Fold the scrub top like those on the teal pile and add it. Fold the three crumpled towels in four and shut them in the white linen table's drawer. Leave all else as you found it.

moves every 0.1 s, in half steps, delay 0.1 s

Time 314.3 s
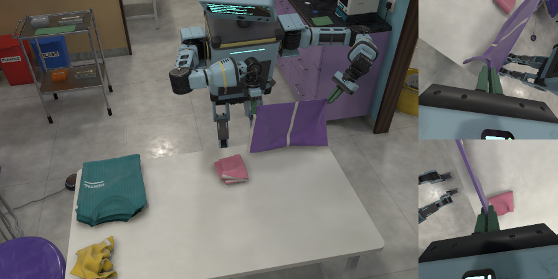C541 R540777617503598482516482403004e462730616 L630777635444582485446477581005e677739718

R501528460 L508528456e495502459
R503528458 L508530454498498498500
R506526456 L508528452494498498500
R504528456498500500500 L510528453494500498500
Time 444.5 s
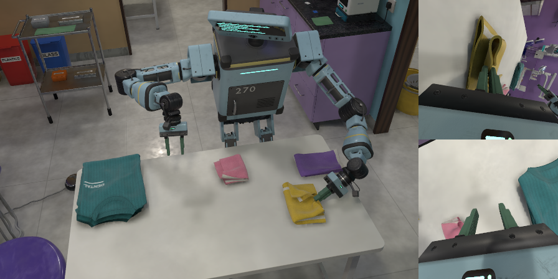C541 R456780556503591459400500493046e400739632 L602830532422553467445416497005e653783624

hold
hold
hold
R515504493500492500503
R531510486498484500496
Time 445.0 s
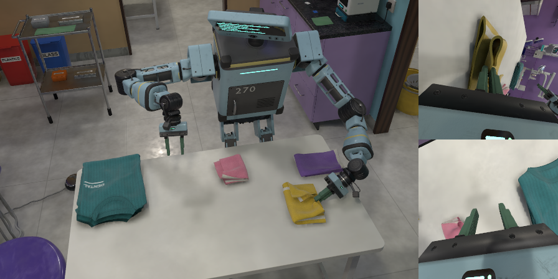C541 R456780556503591459400500493046e400738632 L602831532421552468446416497005e653784624

R550516480498474500500
R560520477496468500493
R566522473494464500500
R568520473496464502500
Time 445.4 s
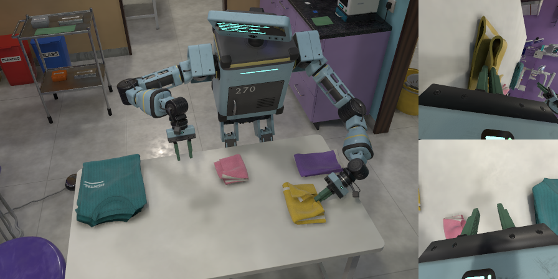C541 R466783552510591459403500475040e402747625 L602831532421552468446416497005e653784624

R568520473496464502500
R568522475496464500495e530538456
R568522475494464500500
R568520475494464500497
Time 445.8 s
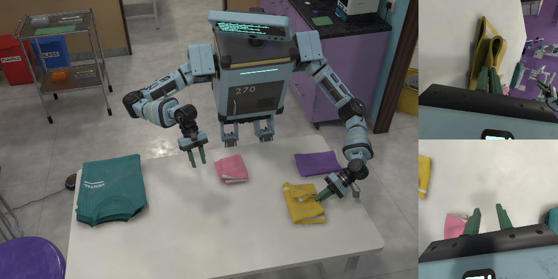C541 R480787547521589460413498450035e409757614 L602831532421552468446416497005e653784624

R568520475496464500500
R566520475496464500500
R566522475494464500500
R566522477494464500495
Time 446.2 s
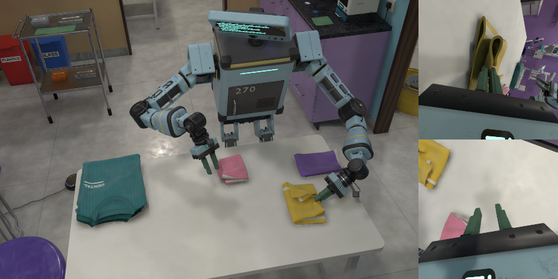C541 R497792541533588465432496427032e418765605 L602831532421552468446416497005e653784624

R566522477496464500500
R568522477496466500500
R570528478496466500500
R572532480496464498495
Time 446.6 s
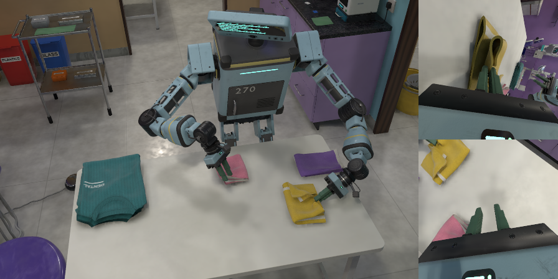C541 R509796537540587471451494413027e428770597 L602831532421552468446416497005e653784624

R574534482496464496500
R572536482496464498500
R572536482496464498500
R572534482496466498495
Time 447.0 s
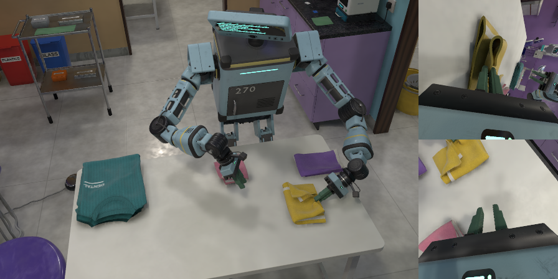C541 R525804533548585481476492403022e440775591 L602831532421552468446416497005e653784624

R572534482494466496500
R572534484494464496500
R572536482496464498500
R572534482496464498495
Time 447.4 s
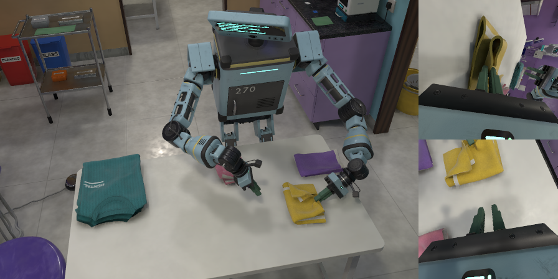C541 R543812529555583493505489401017e454778585 L602831532421552468446416497005e653784624

R570536484496464498500
R566534483496466498500
R555528486496472498500
R539520489496480498500
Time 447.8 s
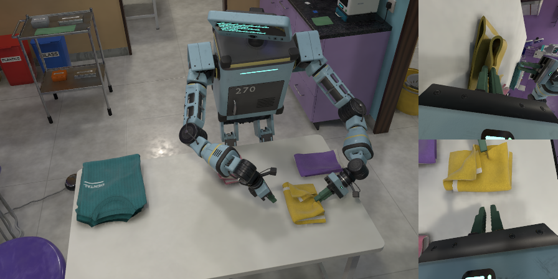C541 R557819526556582506530486406012e473777580 L602831532421552468446416497005e653784624

R520510496498490500500 L500500500
R506502498498498500503
hold
R498500500500500500496
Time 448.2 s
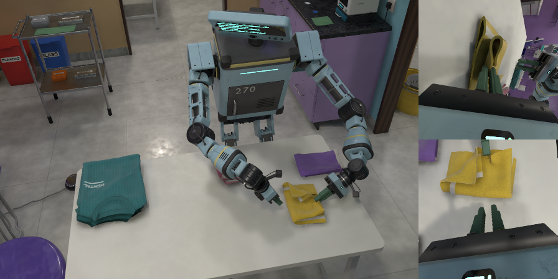C541 R562821525557582509537485408015e481776579 L602831532421552468446416497005e653784624

hold
hold
R506504498500500500504
R514508499500500500490
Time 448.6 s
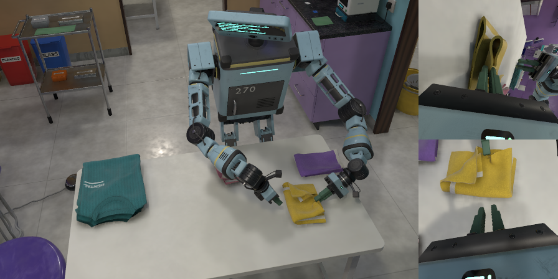C541 R561821525557582509537485408015e481776579 L602831532421552468446416497005e653784624

R522514502
R526518502
R530522504
R530520502
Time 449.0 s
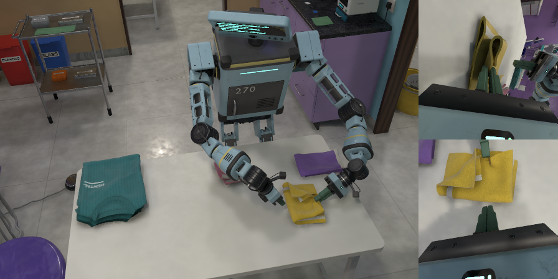C541 R566824525557582509537485408000e485776580 L602831532421552468446416497005e653784624

R530520504
R528520504
R528522506
R527520510
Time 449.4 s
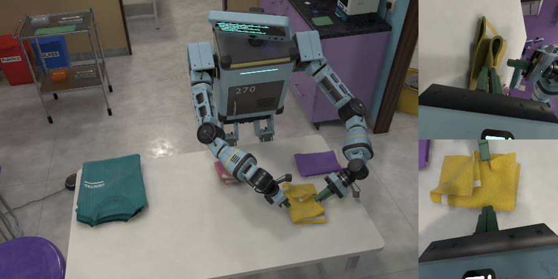C541 R573829527557582509537485408000e492777581 L602831532421552468446416497005e653784624

R527516516
R524508522
R524504526e494506504
R522500528
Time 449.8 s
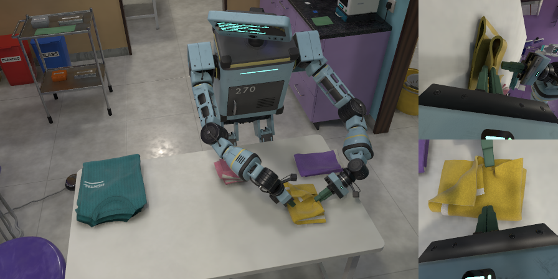C541 R578832530557582509537485408000e495778582 L602831532421552468446416497005e653784624

R522498526
R524500528
R524500528
R524500528
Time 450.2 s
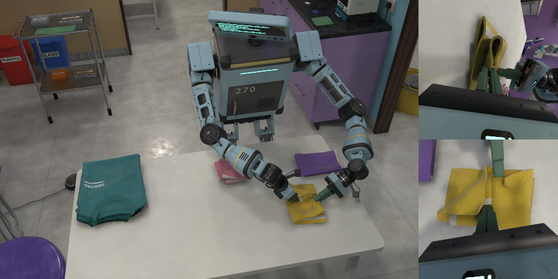C541 R583832537557582509537485408000e495780583 L602831532421552468446416497005e653784624

R522500528
R522500530
R522498530
R522496530
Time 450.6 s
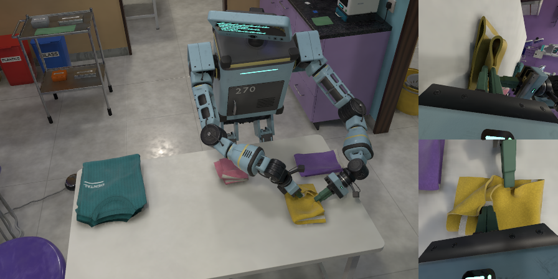C541 R587832542556582509537485408000e495782584 L602831532421552468446416497005e653784624

R522496530
R522498530
R522498530
R522498528
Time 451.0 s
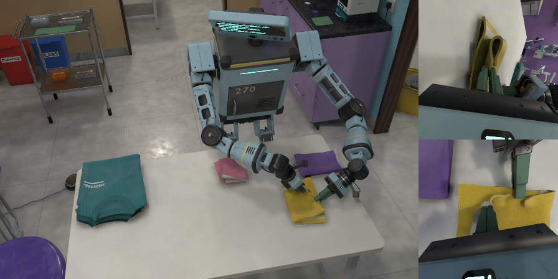C541 R592831549557582509536485408000e495783585 L602831532421552468446416497005e653784624

R522496528
R522494530
R522492530
R522492528
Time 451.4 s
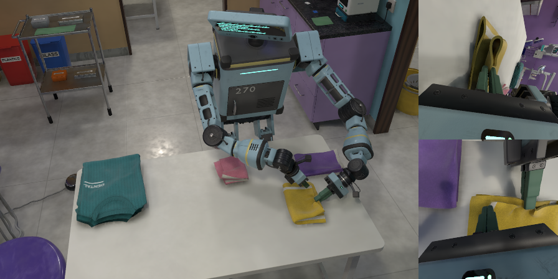C541 R596830555557582509537485408000e497785586 L602831532421552468446416497005e653784624

R522494528
R522494528
R518494524
R513496517
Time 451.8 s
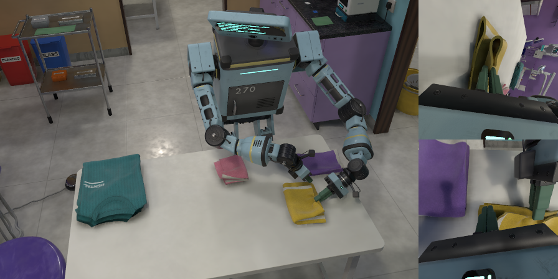C541 R601828562557582509537485408000e499785587 L602831532421552468446416497005e653784624

hold
hold
hold
hold
R498490502500500500506 L502500500
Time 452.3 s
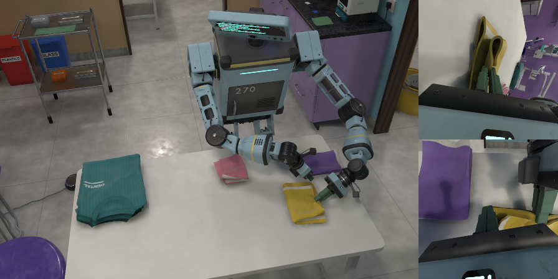C541 R602828563556582509537485408000e499786588 L602831532421552468446416497005e653784624

R496480504500500500509 L506500500
R492468503 L508500501
R490464505500500500503 L510502501
R490466505 L508502501
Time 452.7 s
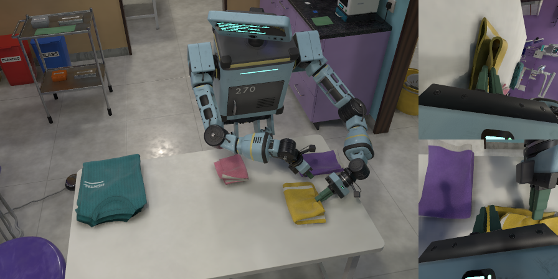C541 R601823564557582509537485408011e498785587 L603831532421552468446416497005e653784624

R492476503 L506500500
R496488502
hold
hold
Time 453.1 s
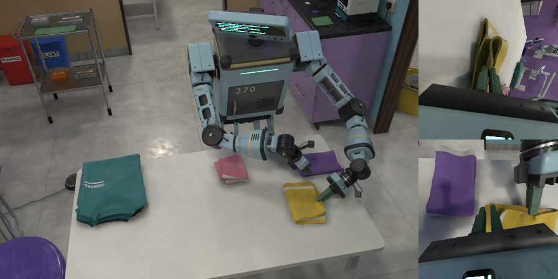C541 R599819565557582509536485408011e496784585 L604831532421552468446416497005e654784624

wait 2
R486488501500508500504 L500500500500500500514
R470476500502516500512e463496491 L500500500500500500511
R450462498506524500500
R440454499506528500504 L500500500500500500506
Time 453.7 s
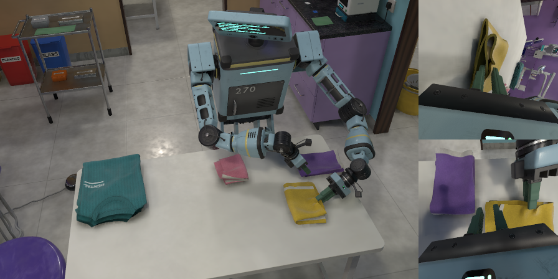C541 R596816565557582506531486406023e492783585 L604831532421552467446416497016e654784624

R444460499506524500500
R460472501504518500500
R480486500502510500500
hold
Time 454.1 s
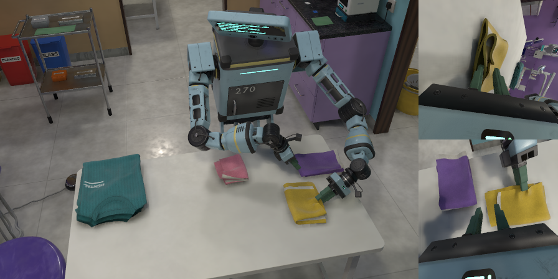C541 R584808564557582499513489401027e481783583 L604831532421552467446416497022e654784624

hold
hold
R486494499502506500503 L506498500
R472488498502516500509 L512494501500500500504
R454482496502524500500 L520490500
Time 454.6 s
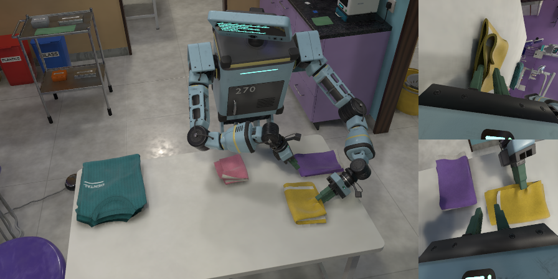C541 R584808564557582499513490401027e480783583 L604831532421552468446416497022e654784624

R442478495504530500506 L526488500
R436476495504534500500 L530488500
R436478495504534502504 L528488500
R434478495504534502500 L524482500500500494500
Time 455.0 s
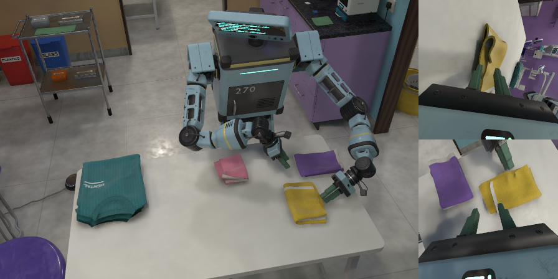C541 R573803563556582490493492401042e470784585 L609829532421552467446416497026e656782625

R434480495504534502504 L520474502501500488503
R434484495504534500500 L516464501501500482500
R432484495504536500503 L514460501502500478504
R432484495504534502500 L512458499500500476500e526454496
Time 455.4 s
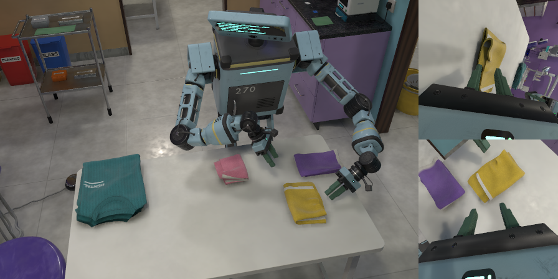C541 R559799562551583478468495405050e460784587 L614824533424557468441419496029e660778626

R432486493504534502500 L512458501500500476505
R430486492504534502500 L511456509500500474500
R430488496504534502500 L508458521500500472506
R430486496504532500500 L507452533498498470500
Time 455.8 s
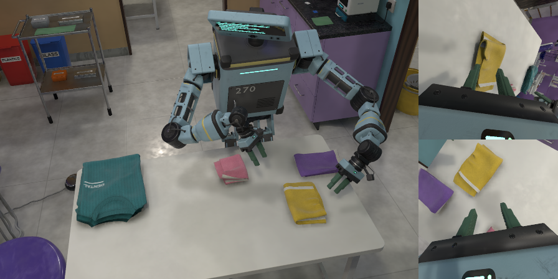C541 R543795560542585467442497418053e451783590 L617814533438571468426433495037e666769626

R428486496504532500505 L509452541497496468506
R428486496504532500500 L509450543497496466500
R428486496504532500497 L507450543497498466506
R428488496504532500500 L507450543497498466500
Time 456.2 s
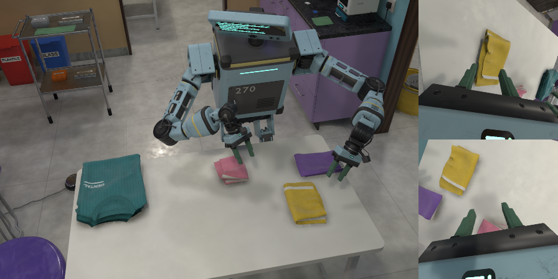C541 R527792559533586461424499435058e442781593 L618804542457583466412452494049e673759631

R426488496502532502500 L508452545499496466500
R424488498502530502500 L502454552499498468500
R420490498500528500500 L495460560498500470505e510466505
R416490497500528500500 L491464561498500470500
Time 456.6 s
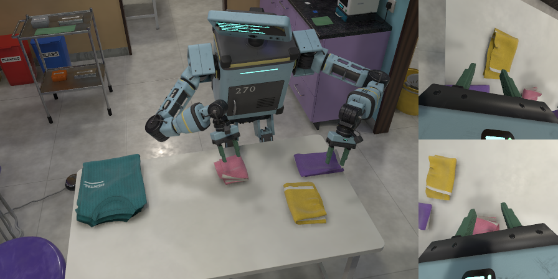C541 R511790558523587456411500454056e432778598 L619793552480591463403476493055e676752633

R418490497500528500500 L491464561498500470500
R434492499500522500500 L492470550500500476500
R452496498500516502500 L495478536501500484500
R474498498 L496490520501500492500
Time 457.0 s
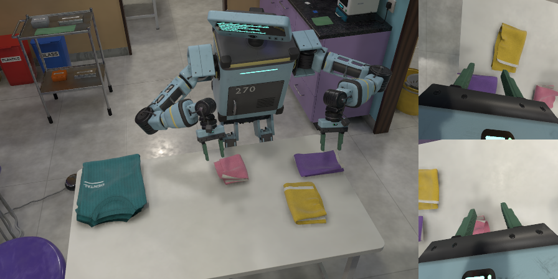C541 R495788557514587452404500472056e421773606 L617786564499593462400496492060e677746633

hold
hold
hold
hold
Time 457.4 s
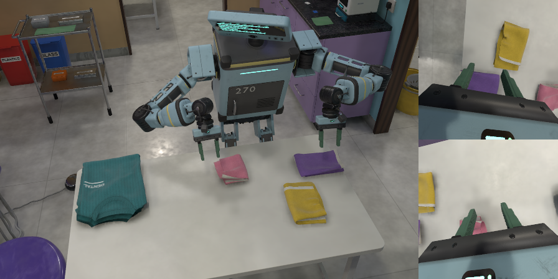C541 R491788557512587451403499475056e419772608 L616785567503593462400500492060e676745632

hold
L498500500
hold
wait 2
B498501499
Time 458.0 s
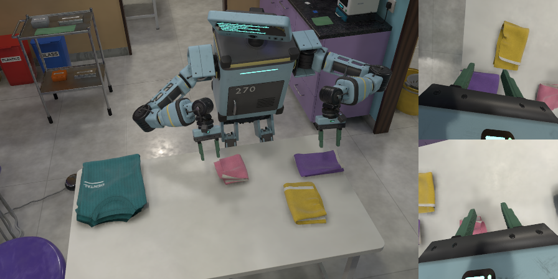C541 R492788557512587451403499475056e419772608 L616785567503593462400500492060e676745632

B493506498
B485512496
L504498504500500500500 B477519493
B470525491
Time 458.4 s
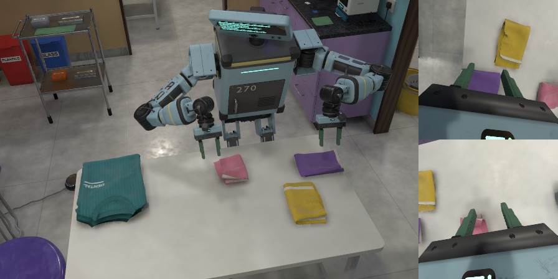C541 R493788561512587452403500476056e421772612 L618785570502593463400500493060e678745634

B465530490
B461533489
B459535488
B459535488
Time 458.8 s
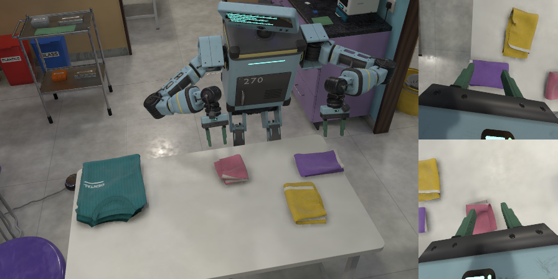C541 R499788578510587451402500479056e429772632 L624785583501593463400500496060e686745646

B460535488
B462533488
B465529489
B471524491
